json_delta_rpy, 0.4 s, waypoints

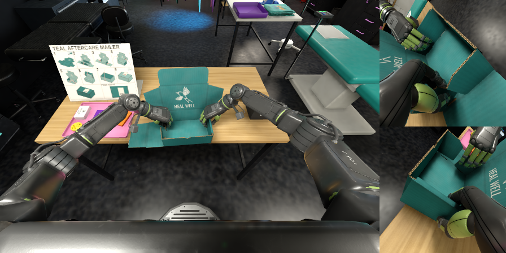R 534 -107 834, 0 -1 -100, -5 100 -1, 4, tips 16 48 121, 21 66 125, 4 68 124, -12 68 121, -28 68 109. L 523 125 844, 22 0 -98, -3 100 -1, 0, tips 16 -41 123, 21 -56 125, 3 -53 125, -12 -50 121, -28 -52 109. Base. Head 0 54. Camera 97 0 1430, 58 0 -81, 0 -100 0

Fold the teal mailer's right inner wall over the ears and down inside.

{"right": {"position": {"x": 0.1, "y": 0.0, "z": -4.0}, "rotation": {"roll": -0.1, "pitch": -0.1, "yaw": -0.2}, "grip": 0.00, "thumb": {"thumb_x": -0.1, "thumb_y": 4.7, "thumb_z": -1.6}, "index": {"index_x": -0.1, "index_y": -5.6, "index_z": -1.0}, "middle": {"middle_x": 0.0, "middle_y": -1.4, "middle_z": -0.5}, "ring": {"ring_x": 0.0, "ring_y": -1.0, "ring_z": -0.1}, "little": {"little_x": 0.1, "little_y": -1.4, "little_z": -0.2}}, "left": {"position": {"x": -11.1, "y": -9.8, "z": 67.7}, "rotation": {"roll": -3.1, "pitch": 2.3, "yaw": 1.2}, "grip": 0.08, "thumb": {"thumb_x": 0.0, "thumb_y": 6.9, "thumb_z": 0.0}, "index": {"index_x": -0.1, "index_y": -7.1, "index_z": -0.2}, "middle": {"middle_x": 0.1, "middle_y": -7.5, "middle_z": -0.1}, "ring": {"ring_x": 0.0, "ring_y": -7.7, "ring_z": -0.2}, "little": {"little_x": 0.0, "little_y": -7.9, "little_z": 0.0}}, "base": {"forward": 0.1, "left": 0.0, "turn_left": 0.0}, "head": {"pan": 0.1, "tilt": 0.0}}
